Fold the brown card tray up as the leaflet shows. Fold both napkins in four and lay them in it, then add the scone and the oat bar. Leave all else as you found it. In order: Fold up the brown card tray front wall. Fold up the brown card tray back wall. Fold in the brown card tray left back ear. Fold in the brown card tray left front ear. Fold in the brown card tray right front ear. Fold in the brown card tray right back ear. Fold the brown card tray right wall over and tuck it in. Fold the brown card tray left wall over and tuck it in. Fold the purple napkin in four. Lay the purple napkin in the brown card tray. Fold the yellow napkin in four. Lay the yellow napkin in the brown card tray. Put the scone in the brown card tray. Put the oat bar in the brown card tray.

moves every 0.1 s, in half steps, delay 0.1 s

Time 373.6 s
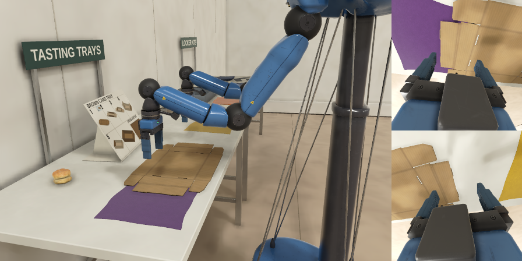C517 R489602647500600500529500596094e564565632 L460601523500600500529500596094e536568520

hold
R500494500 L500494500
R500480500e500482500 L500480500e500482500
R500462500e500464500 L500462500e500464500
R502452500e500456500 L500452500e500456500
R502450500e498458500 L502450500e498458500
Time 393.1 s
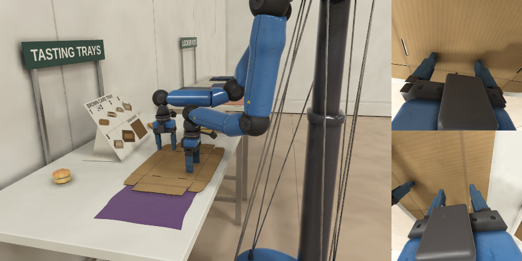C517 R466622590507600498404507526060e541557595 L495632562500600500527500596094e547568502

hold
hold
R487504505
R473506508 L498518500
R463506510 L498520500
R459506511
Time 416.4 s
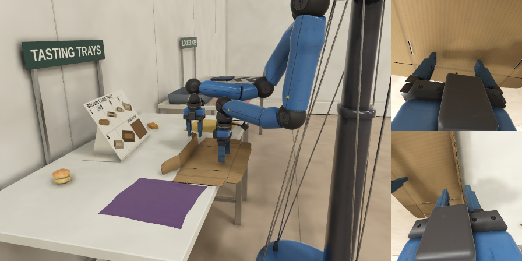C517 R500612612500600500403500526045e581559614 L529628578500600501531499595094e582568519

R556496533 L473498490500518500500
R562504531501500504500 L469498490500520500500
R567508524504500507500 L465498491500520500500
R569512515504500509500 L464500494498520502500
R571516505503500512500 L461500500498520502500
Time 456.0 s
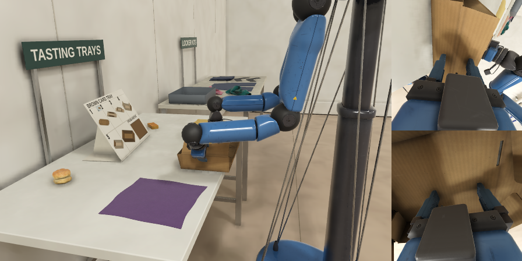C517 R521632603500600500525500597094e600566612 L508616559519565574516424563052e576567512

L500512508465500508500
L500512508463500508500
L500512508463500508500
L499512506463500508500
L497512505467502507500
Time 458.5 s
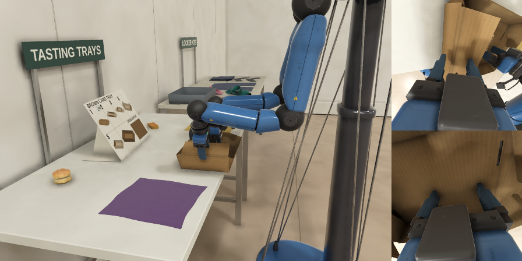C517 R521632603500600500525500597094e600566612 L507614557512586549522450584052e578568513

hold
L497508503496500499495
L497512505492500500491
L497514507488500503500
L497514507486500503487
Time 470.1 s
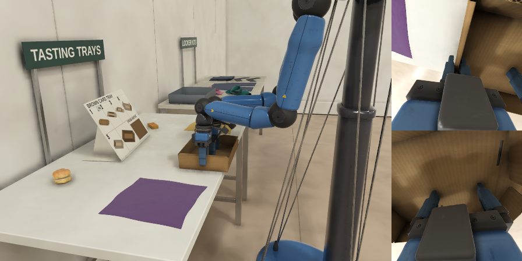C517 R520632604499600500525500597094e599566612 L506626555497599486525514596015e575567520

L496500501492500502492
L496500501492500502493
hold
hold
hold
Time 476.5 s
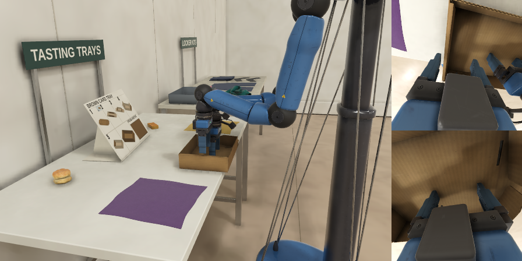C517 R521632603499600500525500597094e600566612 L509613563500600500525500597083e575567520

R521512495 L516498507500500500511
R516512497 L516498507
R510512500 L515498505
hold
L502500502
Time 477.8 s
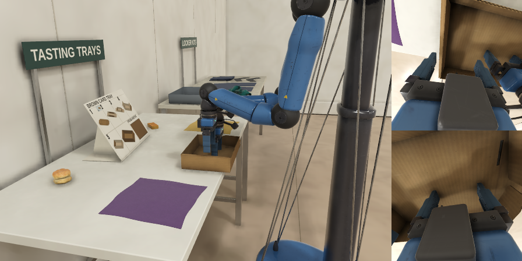C517 R523632603499600500525500597094e602566612 L513612564500600500525500597094e577567519

R512512499
R514512499
R516512498
R516512498 L502500500
hold
R508510500
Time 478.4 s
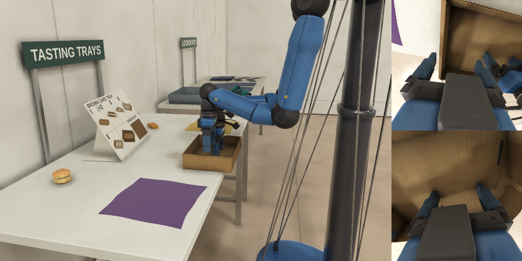C517 R524632602499600500525500597094e604567612 L513612564500600500525500597094e577567519

R506500501
R506484501500500498479
R506466501
R508456500500500500460
R510448500500500500466
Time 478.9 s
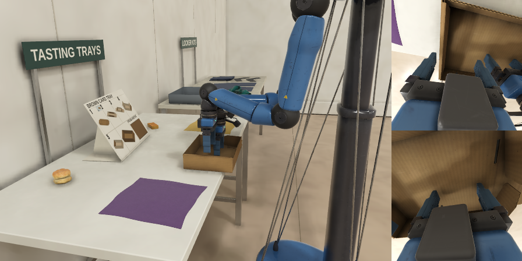C517 R526628602500600500525500597078e606567612 L513612564501600500525500597094e577567519

R513442501500500500460 L500500502
R519440512500500500473 L505502511
R526442525500500500467 L509506523
R534454542 L515508530
R541468556496500501485 L516510533
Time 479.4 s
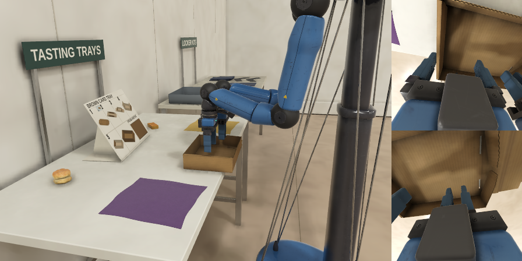C517 R531612606499600500525500597009e611568613 L514613567501600500525500597094e577567520

R545484566488500503500 L516518533
R546498570480500504500 L515528530
R545508572479500505500 L511538520
R541512573479500505500 L504542509
R538516571479500505500 L503542503
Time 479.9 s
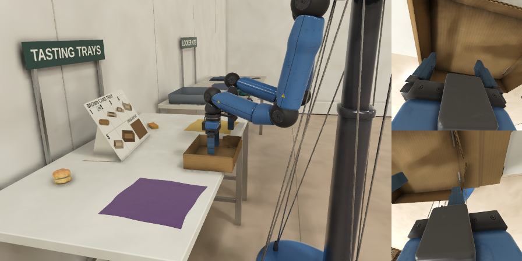C517 R544610625495599484524516596000e622568614 L518620575501600499525501597094e577567522

R538520569477500505500 L500540502
R536522568477500505500 L500536500
R533524566479500505500 L500528500
R532526562479500505500 L500522500
R529526557479500505500 L500518500
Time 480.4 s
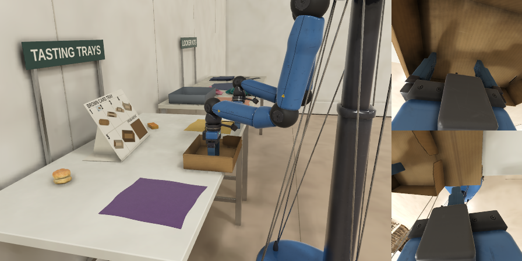C517 R553615644490592462523539589000e619568615 L518630575501600500525500597094e577567522

R525530548479500505500 L500516500
R521534538480500504500 L500514500
R517538529484500503500 L500514500
R512536518488500503500 L500520498
R504522509 L502522498
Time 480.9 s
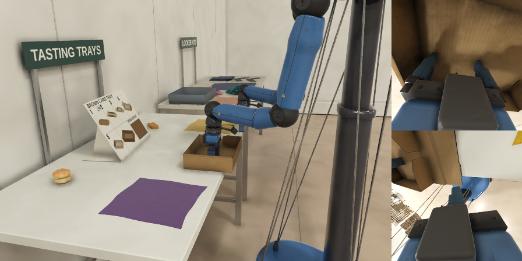C517 R560624654485583446520556580000e614568623 L518632575500600500525500597094e577567522

R499508504
hold
hold
R493520504501500504500
R491540506502500510500
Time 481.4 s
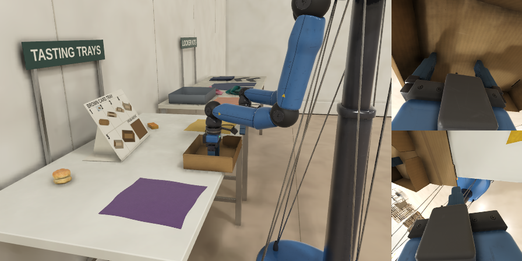C517 R560627655485582445520557580000e614568623 L518632575500600500525500597094e577567522

R493546504502500510500
R496544499502500508500
R496528499
R498510498502500502500
hold
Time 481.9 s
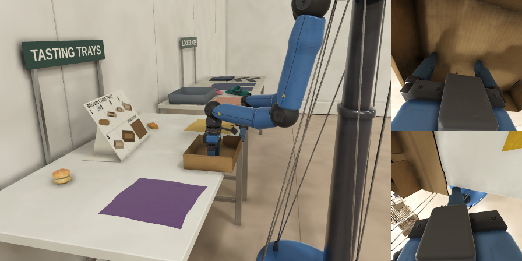C517 R559637655479581446516558580000e614568623 L518632575500600500525500597094e577567522

hold
R491500488
R488498474
R491484479500500502500
R496468491
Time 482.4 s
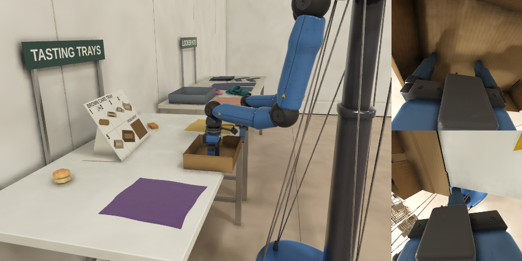C517 R558636652479582447516557581000e616568620 L518632575500600500525500597094e577567522

R493460489
R491458486498500500500
R490456482496500501500
R487454478492498502500
R486456474482498504500
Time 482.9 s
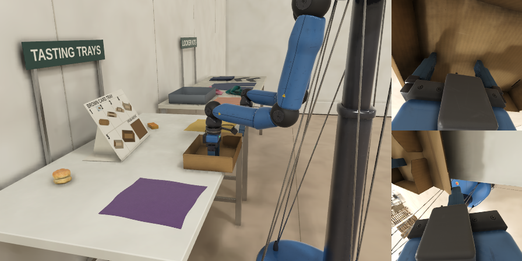C517 R557624649478581446515557580000e618568617 L518632575500600500525500597094e577567522

R488460474475498508500
R493476485483498506500
R495492495492498502500
hold
hold
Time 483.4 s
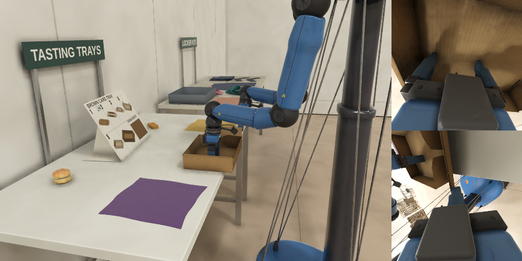C517 R556617645476573436512568573000e617568619 L518632575500600500525500597094e577567522

R485492487485498505500
R472488474472496510530
R458498479465498508500
R444512488462498502540
R432520489463498498540
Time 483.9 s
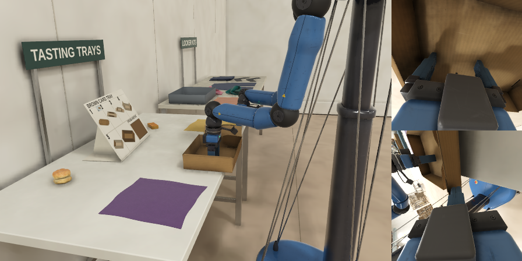C517 R550616641474556422507582557015e611567627 L518632575500600500525500597094e577567522

R427520484466498495540
R427512475472500496500
R432502470481502496500
R451492466489502496500
R471486463
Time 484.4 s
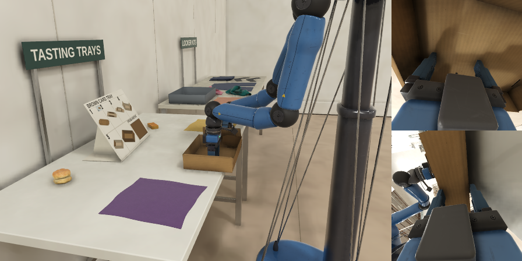C517 R532618635477535409509594534062e596561639 L518632575500600500524500597093e577567522

R482488457 L504522501
R487486452
R487486452
R488486447492500502500
R489488449
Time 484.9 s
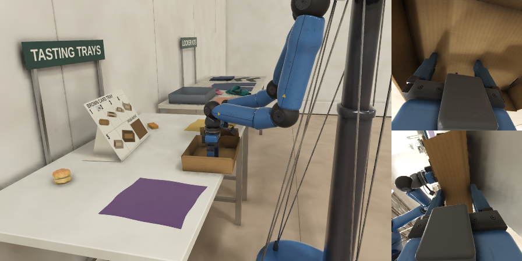C517 R529615629478537410510593536062e598563633 L517632574500600500524500597094e577567522

R498504502500500500500 L497500497504500499500
hold
hold
L500502502500500500500
R504500499
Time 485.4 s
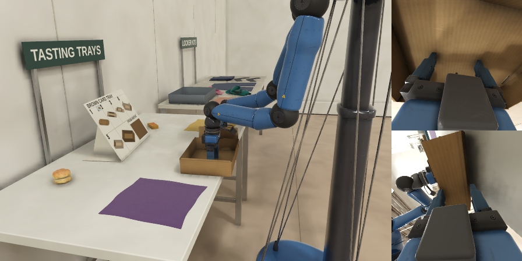C517 R529616629477537410509593536062e598563634 L517632574500600501524499597094e577567521

L500500500
hold
hold
hold
hold
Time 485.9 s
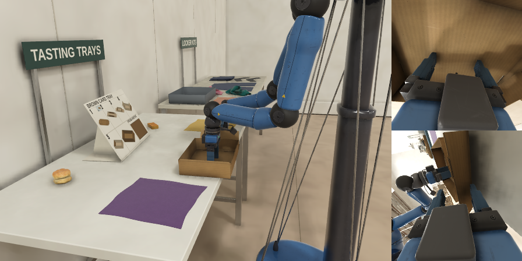C517 R529616629477537410509593536062e598563633 L517632574500600501524499597094e577567521

R500500500
hold
R501498504502500500473
R503492522504498499500 L500492500
R506486538504496499460 L498486492
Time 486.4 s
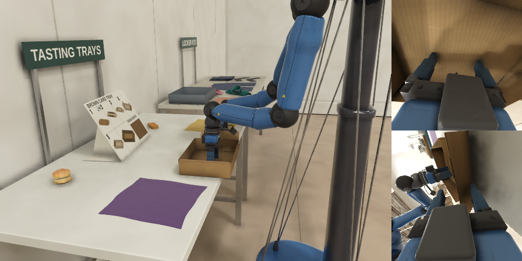C517 R529615630478538410510592537062e598563634 L517632574500600501524499597094e577567521

R506486546504498499460 L493490467498498500500
R506494544506500499460 L489496443
R503512534510500498464 L489500439498498500500
R502530516512498497500 L489504449
R497544495512500497500 L492512473
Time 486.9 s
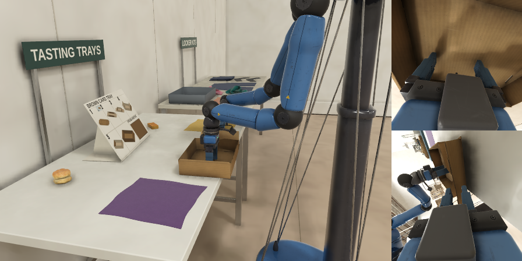C517 R531615641479544413510590543022e595561639 L515630563500600500523500597094e580568517

R494548481512500497500 L498520492
R496530480508500498500 L500522500
R497508486504500499500 L500522500
R498500492
hold
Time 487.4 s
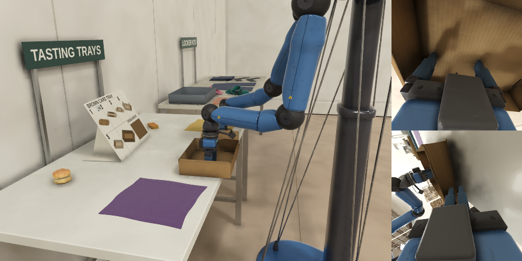C517 R530622637480550416511586549010e595562637 L514632561500600500523500597094e580567517

hold
hold
R494500493500500500512
R493498485498500500532
R492494481488500503500
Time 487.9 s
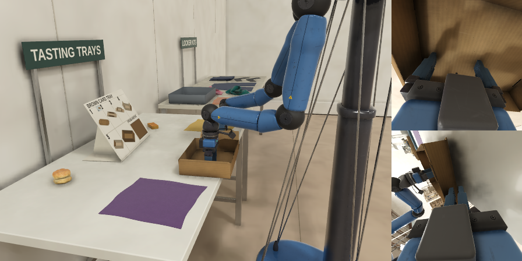C517 R530622635480550416511586549010e596562636 L514632561500600500523500597094e580568517

R489490480479500505540
R488490474475500506500
R489492468473500506500
R487494462477500505500
R487496458482500504500
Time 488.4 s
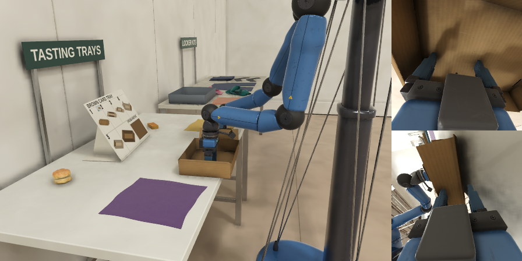C517 R528620628478531407507595530050e592560638 L514632561500600500523500597094e580568517

R487496460494500499500
R488496464507500496500
R493498469520500496500
R493498467523500495500
R492496465525500492500
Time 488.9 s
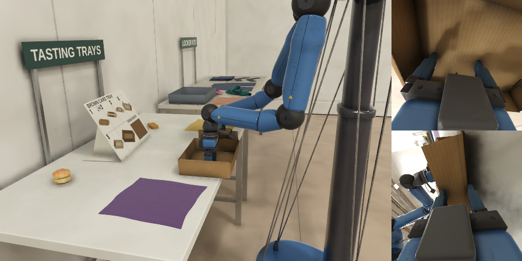C517 R526619622478537410508593536052e598564631 L514632560500600500523500597093e580568517

R493494467523500493500
R496498472511500495500
hold
R497512488
hold
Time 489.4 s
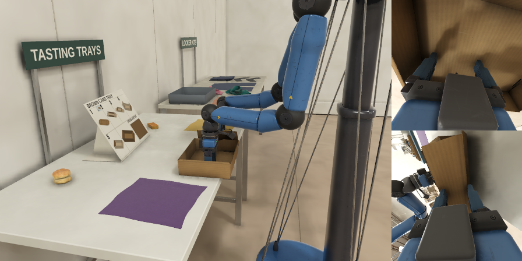C517 R525616618480551416511586550050e601565626 L514632560499600500523500597093e580568517

hold
R497504486512500497500
R497496484525500494500
R496494480529500492500
R493496479531500491500
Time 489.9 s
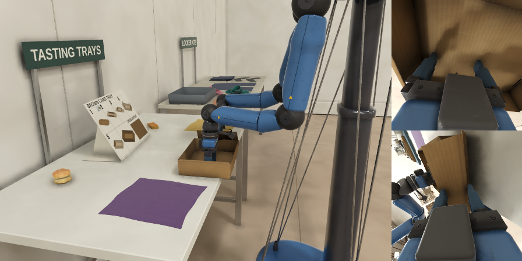C517 R525616617482562423514579560050e604566623 L514632560500600500523500597093e580568517

R493498479533500491500
R493500479533500493500
R493502479533500493500
R493504479533500491500
R494504481531500491500
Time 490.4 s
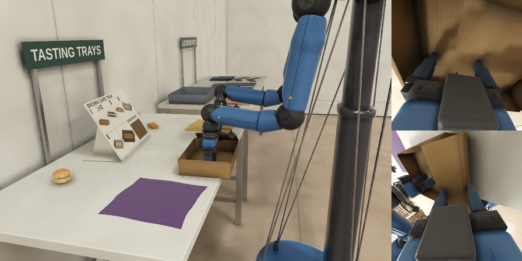C517 R523614611487583447519555581050e607567618 L514632560500600500523500597093e580568517

R494506483527500494500
R495506487523500495500
R496506491519500494500
hold
hold
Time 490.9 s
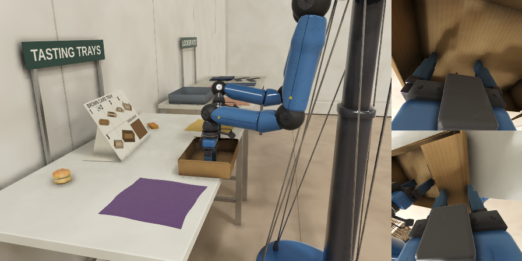C517 R523615607492594467522534591050e606567616 L514632560500600500523500597093e580568517

hold
R498506498510500498504
R497510497520500496500
R497514497523500493500
R498518498523500493503
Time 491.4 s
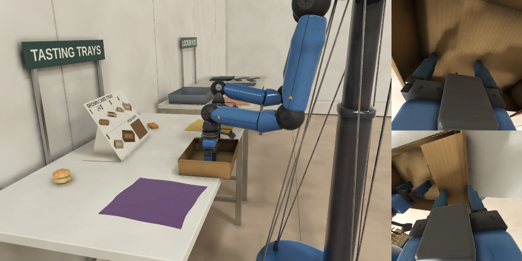C517 R522616606494597476522525594052e605567615 L514632560500600500523500597093e580568517

R498522500523500493500
R498526502521500493497
R498530502519498494500
R498534502517498494500
R498538502515498495500
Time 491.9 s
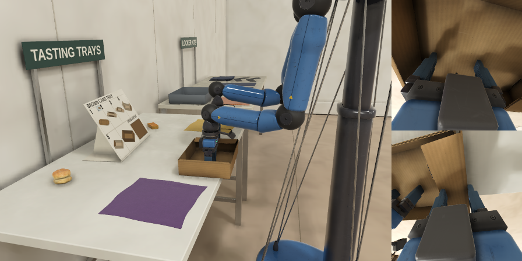C517 R522617606499600495523505597051e602566613 L514632560499600500523500597093e580568517

R499540504513500495495
R499544506509500496500
R500548508507498496495
R501552512507498496500
R501558512505498497494
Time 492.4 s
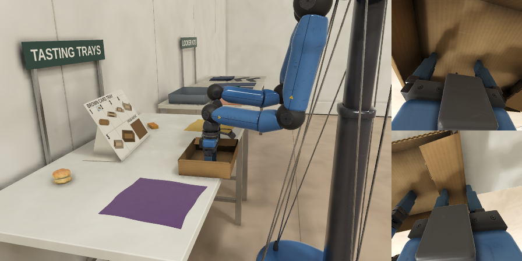C517 R523618607503599514523486596044e598565611 L514632560499600500523500597093e580567517

R501562514502498498500
R491506506498500498500 L493504506500500498500
hold
hold
R500510500497500503503 L500506500
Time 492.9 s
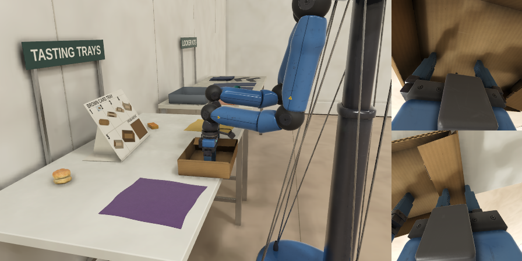C517 R521618608505598518523482596038e597566610 L513632561500600500523500597094e580568517

hold
hold
hold
hold
hold
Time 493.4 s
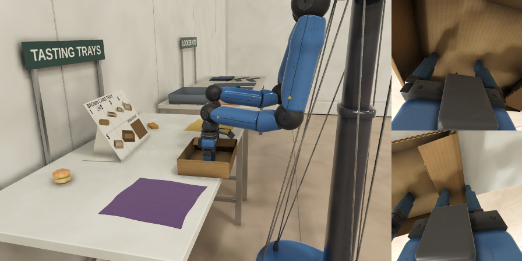C517 R521618608504598517523483596041e598565611 L513632561499600500523500597094e580568517

hold
R501500504498498498516 L500514500
R499496506496498499500 L500522500
R496498501490500500500 L500524500
R495504495488500503500
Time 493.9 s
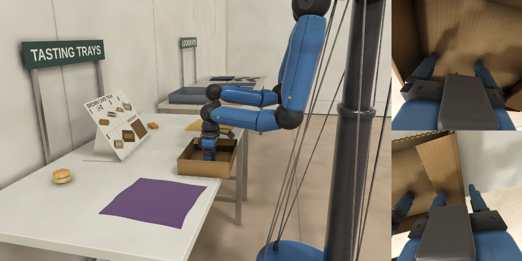C517 R522617608503599513522487597057e598565611 L513632561499600500523500597094e579567517

R495506497492500502500
hold
hold
hold
R494512501
R492520502498500500495
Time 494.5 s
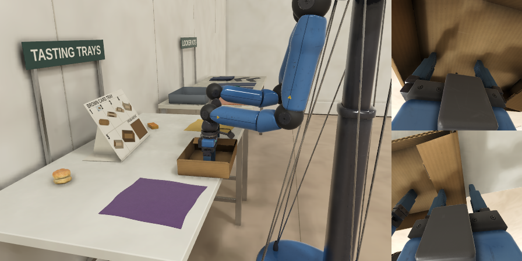C517 R522618608502600510523490597057e599566612 L513632561499600500523500597094e579568517

R492522502
R495522503498500500492
R495524505502500500500
R497524507507500496488
R497522507509500496500
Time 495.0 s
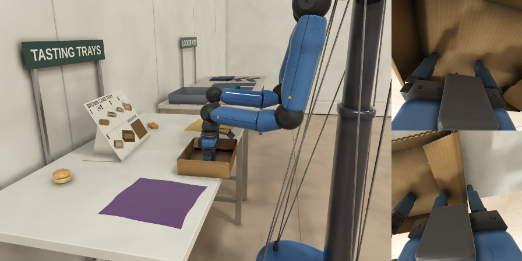C517 R521623608502600509522491597044e598566612 L513632561499600500523500597094e579568517

R498520509510500498495
R498518509508500498500
R500520508508500498500
R499516506
hold
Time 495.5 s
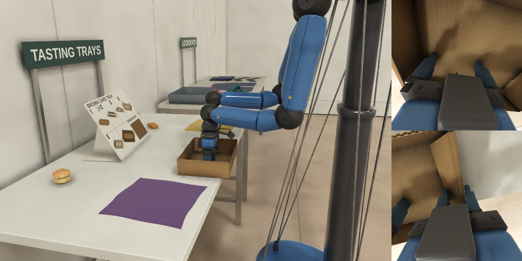C517 R522626609503599516522484596038e598565611 L513632561499600500523500597094e579568517

hold
hold
R497506503502500498491
hold
hold
hold
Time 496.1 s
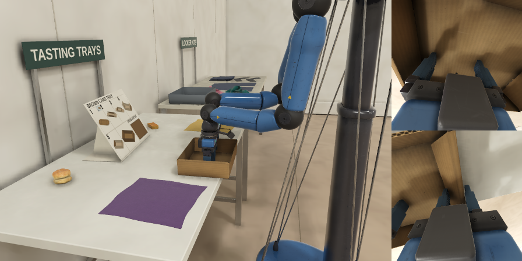C517 R522626610504599517522483596034e598565611 L513632561499600500523500597094e579568517

R498506500500500500495
hold
R498506502504500499490
R499504506 L500524500
R500504508505500497490
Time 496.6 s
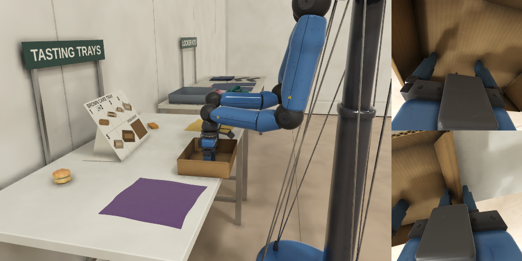C517 R522626610503599514522486596028e598565612 L513632561499600500523500597094e579568517

R500504510507500496490
R501504512510500498490
R501504512510500498490
R501504512511500495490
R500506510511500495491
